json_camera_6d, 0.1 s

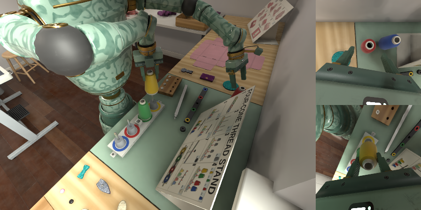R -33 -126 625, 5 66 75, 98 -17 8, 47. L 398 -116 692, 35 83 43, -75 52 -40, 80. Base. Camera 604, -6 -66 -75
{"right": {"position": [-0.033, -0.126, 0.625], "rotation": [-0.185, -0.730, 0.658, 0.981, -0.173, 0.084], "gripper": 0.047}, "left": {"position": [0.398, -0.116, 0.692], "rotation": [0.559, 0.189, -0.807, -0.753, 0.523, -0.399], "gripper": 0.080}, "base": [0.000, 0.000, 0.000]}

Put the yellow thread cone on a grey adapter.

{"right": {"position": [-0.032, -0.121, 0.631], "rotation": [-0.185, -0.731, 0.656, 0.981, -0.176, 0.081], "gripper": 0.038}, "left": {"position": [0.398, -0.115, 0.691], "rotation": [0.559, 0.189, -0.807, -0.753, 0.523, -0.399], "gripper": 0.080}, "base": [0.000, 0.000, 0.000]}
